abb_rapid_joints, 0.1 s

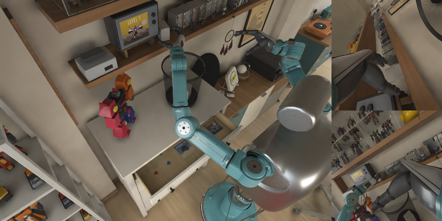R joints 87 39 -29 129 -129 80 -63, 415 -95 1621, 42 89 -17, 89 -37 25, 96, tips 15 -12 123, 21 106 124, 4 106 125. L joints 91 15 -44 61 -120 33 106, 723 93 1581, 100 4 -6, -5 97 -25, 84, tips 15 3 124, 21 -96 125, 4 -96 125. Torso joints 501. Camera -15 675 2181, 49 -37 -79, -62 -79 -1
T_ROB_R: MoveAbsJ [86.6,38.5,-29.0,129.1,-129.2,80.3,-62.8], vmax, fine, tool0;
T_ROB_R: g_MoveTo 96.0;
T_ROB_R: Set_thumb [15.0,-12.0,123.1];
T_ROB_R: Set_index [21.2,105.6,124.3];
T_ROB_R: Set_middle [4.0,106.3,125.3];
T_ROB_L: MoveAbsJ [90.7,15.2,-43.6,60.7,-120.5,32.9,106.0], vmax, fine, tool0;
T_ROB_L: g_MoveTo 83.6;
T_ROB_L: Set_thumb [15.0,2.5,124.4];
T_ROB_L: Set_index [20.9,-95.7,125.5];
T_ROB_L: Set_middle [3.8,-96.5,125.3];
Set_torso [500.8];

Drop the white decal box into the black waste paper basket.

T_ROB_L: MoveAbsJ [93.0,10.7,-43.7,49.9,-114.6,29.0,96.7], vmax, fine, tool0;
T_ROB_L: g_MoveTo 80.6;
T_ROB_L: Set_thumb [15.0,1.5,124.4];
T_ROB_L: Set_index [20.9,-94.7,125.5];
T_ROB_L: Set_middle [3.8,-95.5,125.3];
